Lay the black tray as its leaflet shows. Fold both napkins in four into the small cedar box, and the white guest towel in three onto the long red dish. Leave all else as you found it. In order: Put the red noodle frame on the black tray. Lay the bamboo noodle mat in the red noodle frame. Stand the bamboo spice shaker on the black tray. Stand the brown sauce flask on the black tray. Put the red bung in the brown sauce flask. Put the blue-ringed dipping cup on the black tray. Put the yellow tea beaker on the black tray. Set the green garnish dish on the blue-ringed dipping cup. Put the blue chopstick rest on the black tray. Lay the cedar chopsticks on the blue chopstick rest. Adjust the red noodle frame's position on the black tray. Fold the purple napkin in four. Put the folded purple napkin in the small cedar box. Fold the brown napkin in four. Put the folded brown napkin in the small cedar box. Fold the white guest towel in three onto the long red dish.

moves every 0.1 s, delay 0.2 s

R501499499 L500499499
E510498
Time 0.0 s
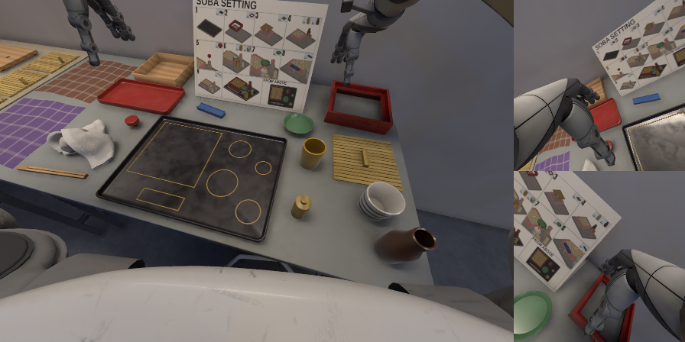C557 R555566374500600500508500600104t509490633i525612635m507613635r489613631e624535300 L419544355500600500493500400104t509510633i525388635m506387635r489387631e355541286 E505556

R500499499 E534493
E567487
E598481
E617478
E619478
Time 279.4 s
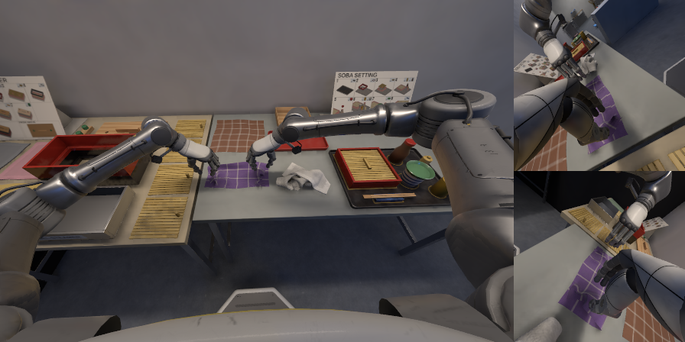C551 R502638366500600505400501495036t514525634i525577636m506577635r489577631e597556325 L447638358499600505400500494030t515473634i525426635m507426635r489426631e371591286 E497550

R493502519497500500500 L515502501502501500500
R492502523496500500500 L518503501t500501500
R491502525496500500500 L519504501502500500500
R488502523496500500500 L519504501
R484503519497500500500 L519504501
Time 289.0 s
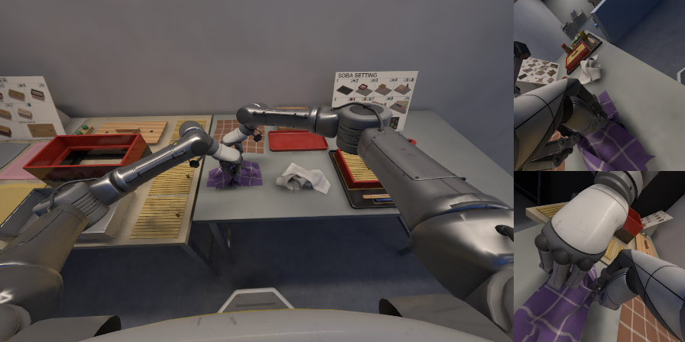C551 R471643380500600495400500495000t517541633i525552635m505550635r489551632e560567332 L473643360500600509400500495000t518455634i524443635m505444636r489449632e387599296 E497550

Rt503528487 Lt503471486
Rt503528487 Lt503472486
Rt503528487 Lt503472486
Rt503528487 Lt503471486
R501498499t503528487 Lt503471486
R501495499t503528487e496497501 L501496499t503472486
R501491499t503528487e496494502 L501492499t503472486
R501487499t503528487 L500487499t503472486
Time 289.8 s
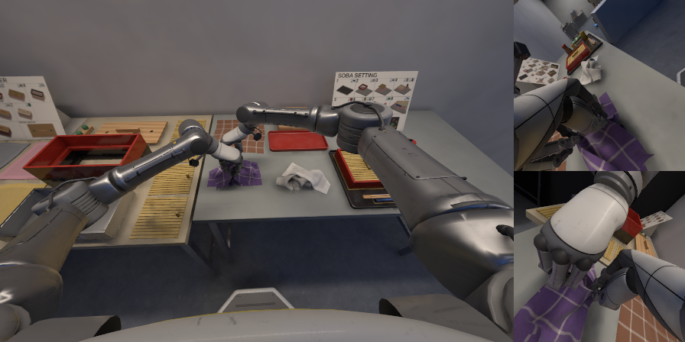C551 R471642380500600495400500495000t517542633i525552635m505550635r489551632e560567333 L473643360500600509400500495000t518455634i524443635m505444636r489449632e387599296 E497550

R501483499t503528487 L500483499t503471486
R501480499t503528487 L501480498t503471486
R501479499t503528487 L501479498t503472486
R501478500t503528487 L501479499t503472486
R501477500t503528487 L501478499t503472486
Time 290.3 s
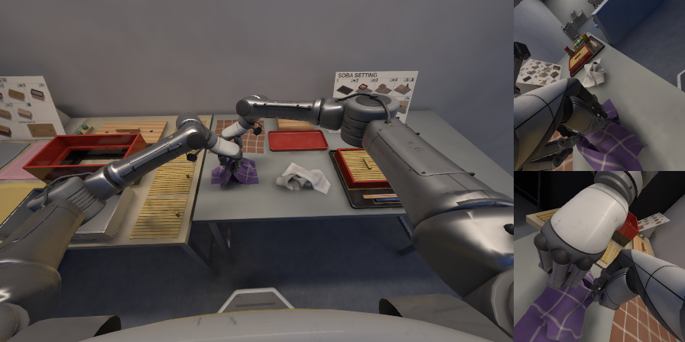C551 R471635380500600495400500495000t517542633i525552635m505550635r489551632e562561333 L473635360500600509400500495000t518455634i524443635m505444636r489449632e386596297 E497550

R501478499t503528487 L501478498t503471486
R500478499t503528487e498489501 L501479498t503472486
R500479499t503528487e497488501 L501480499t503472486
R501481499t503528487 L500482499t503472486
R501485499t503528487 L500486498t503472486
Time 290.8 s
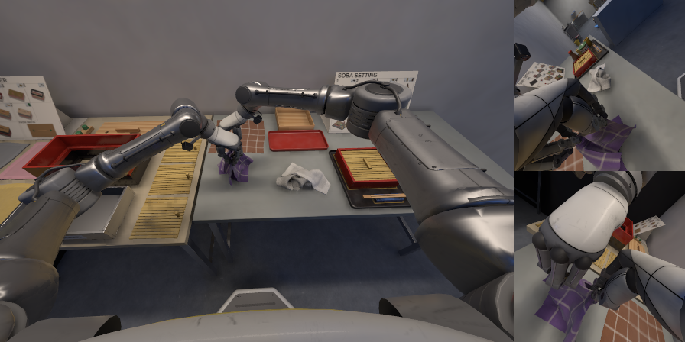C551 R471624381500600495400500495000t517542633i525552635m505550635r489551632e563555334 L473624360500600509400500495000t518455634i524443635m505444636r489449632e385590300 E497550

R501490499t503528487 L501490498t503472486
R501494500t503528487 L501494499t503472486
Rt503528487 Lt503472486
Rt503528487 Lt503472486
Rt503528487 Lt503472486
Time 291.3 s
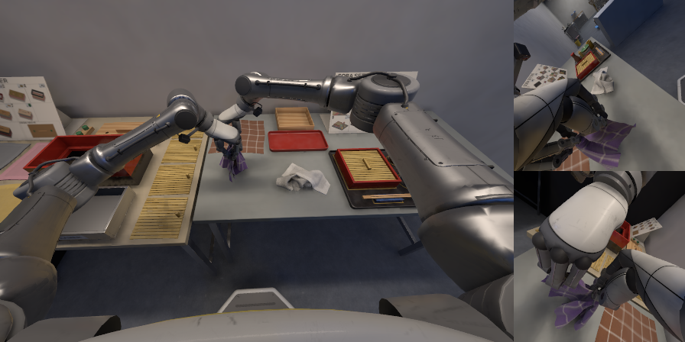C551 R471618381500600495400500495000t517542633i525552635m505550635r489551632e564552334 L473618360500600509400500495000t518455634i524443635m505444636r489449632e384587301 E497550

Rt503528487 Lt503472486
Rt503528487 Lt503472486
Rt503528487 Lt503472486
Rt503528487 Lt503472486
Rt503528487 Lt503472486
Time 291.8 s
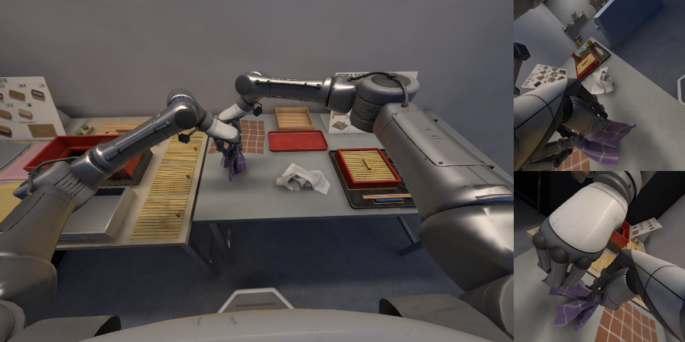C551 R471618381500600495400500495000t517542633i525552635m505550635r489551632e564552334 L473618360500600509400500495000t518455634i524443635m505444636r489449632e384587301 E497550

Rt503528487 Lt503472486
Rt503528487 Lt503472486
Rt503528487 Lt503472486
Rt503528487 Lt503472486
Rt503528487 Lt503472486
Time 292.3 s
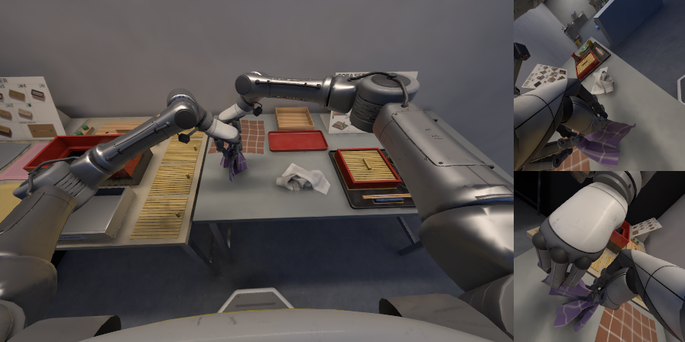C551 R471618381500600495400500495000t517542633i525552635m505550635r489551632e564552334 L473618360500600509400500495000t518455634i524443635m505444636r489449632e384587301 E497550

Rt503528487 Lt503472486
Rt503528487 Lt503472486
Rt503528487 Lt503472486
R504499499t503528487 L504499498t503472486
R509499499t503528487 L510499499t503472486
R516499500t503528487 L517500499t503472486
R523499501t503528487 L522500499t503472486
R528500500t503528487e517502498 L527499500t503472486
R531499501t503528487e521500496 L531499500t503472486
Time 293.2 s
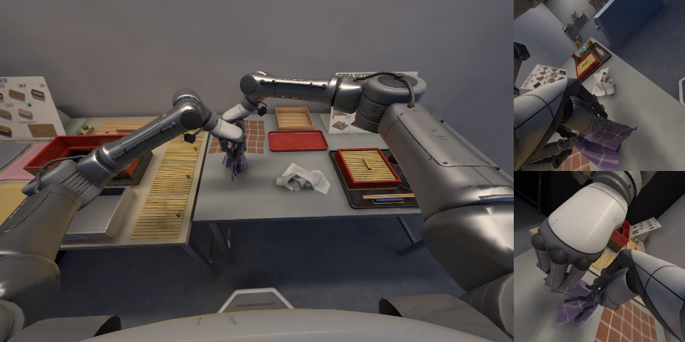C551 R476618381500600495400500495000t517542633i525552635m505550635r489551632e567552334 L478618360500600508400500495000t518455634i524443635m505444636r489449632e387588303 E497550

R533499501t503528487e520500496 L533500500t503472486
R533499501t503528487 L532500500t503472486
R525508500t503528487 L525507499t503472486
R515519499t503528487 L516518498t503472486
R500523499499499498500t503528487 L500523498501500498500t503472486
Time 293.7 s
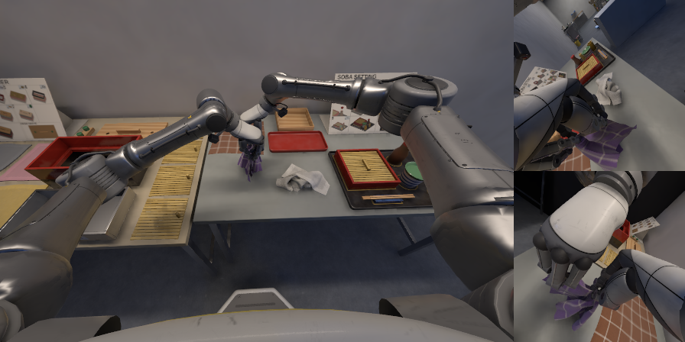C551 R492620382500600495400500495000t517542633i525552635m505550635r489551632e580552331 L494620361499600508400500495000t518455634i524443635m505444636r489449632e398589309 E497550

R485521499500499497500t503528487 L485523498501500495500t503472486
R475516498501500495500t503528487 L474518497501500492500t503472486
R471512497501500494500t503528487e464503508 L469513496501500490500t503472486
R469509497501500494500t503528487e461502507 L468511496501501490500t503472486
R470509498501500494500t503528487e461503504 L469511497500501490500t503472486
